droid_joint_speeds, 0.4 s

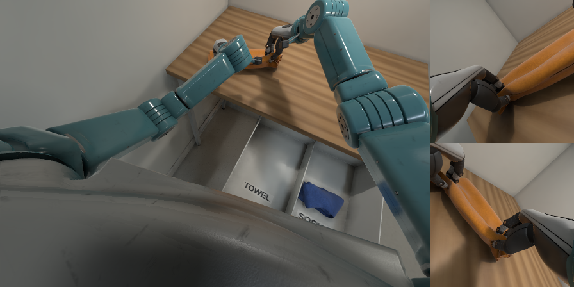R joints 79 -1 -40 38 43 -56 -11, 728 -33 905, 10 5 -99, 82 56 11, 4, tips 18 37 125, 27 54 126, 5 57 125. L joints 54 3 -39 80 -24 -91 65, 660 155 879, 27 18 -94, -77 -55 -33, 3, tips 17 -41 121, 21 -60 125, 4 -60 124. Torso joints 253. Base. Camera 147 17 1284, 39 12 -91, 30 -96 0

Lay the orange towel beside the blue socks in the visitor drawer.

[0.32, -0.05, -0.47, -0.28, 0.28, 0.00, 0.16, 1.00, 0.000, 0.000, 0.000, 0.000, 0.000, 0.000, 0.000, 0.000, 0.000, 0.37, -0.06, 0.43, -0.22, 0.59, -0.17, -0.41, 1.00, 0.000, 0.000, 0.000, 0.000, 0.000, 0.000, 0.000, 0.000, 0.000, 0.000, 0.000, 0.000, 0.000]
